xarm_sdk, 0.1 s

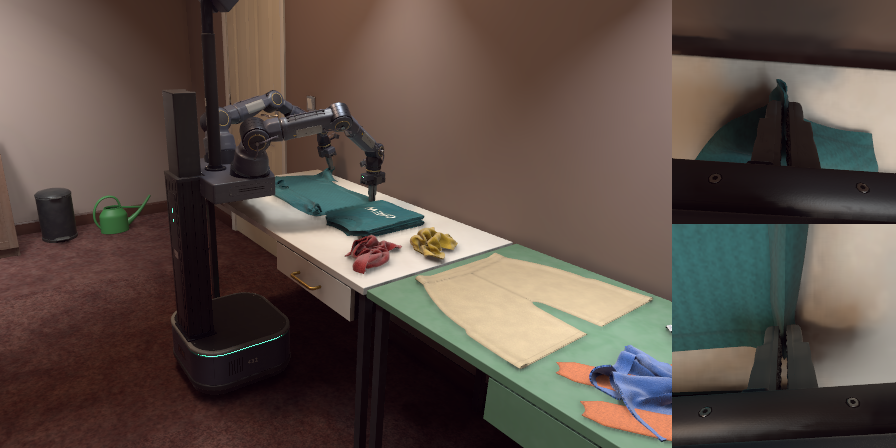R 619 -246 810, 0 0 -100, 100 2 0, 4. L 729 261 840, 31 0 -95, 0 -100 0, 4. Base. Camera -804 -2034 1491, 53 78 -33, 83 -56 2
right.set_servo_cartesian([619.3, -245.5, 810.5, -179.8, -0.1, 91.1])
right.set_gripper_position(34)
left.set_servo_cartesian([729.2, 260.9, 840.5, 179.8, -18.2, 0.1])
left.set_gripper_position(30)
base.move(0.0, 0.0, 0.0)

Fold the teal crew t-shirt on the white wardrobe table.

right.set_servo_cartesian([616.0, -246.2, 815.5, -180.9, 0.1, 91.1])
right.set_gripper_position(20)
left.set_servo_cartesian([714.8, 261.1, 856.4, 179.7, -17.7, 0.2])
left.set_gripper_position(45)
base.move(-0.1, -0.1, 0.0)
